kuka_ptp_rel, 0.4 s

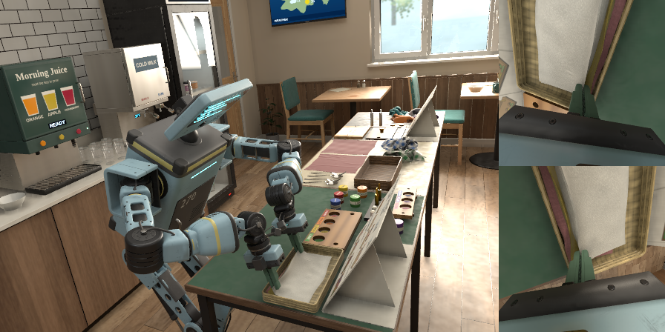R joints 111 50 -92 111 67 -77 -27, 534 -235 35, 28 0 -96, 96 1 28, 2. L joints 115 8 -97 88 70 -81 -7, 534 -29 36, 27 0 -96, -96 1 -27, 2. Torso joints 375. Base. Camera 996 -1120 769, -46 82 -33, 88 45 -12

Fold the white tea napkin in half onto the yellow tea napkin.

R: PTP_REL {A1 0.24, A2 -1.26, A3 0.47, A4 -2.95, A5 3.16, A6 -1.19, A7 -2.29}
R: GRIP(15.0)
L: PTP_REL {A1 -0.31, A2 -0.52, A3 0.90, A4 -2.84, A5 2.46, A6 -0.53, A7 -2.85}
L: GRIP(14.9)
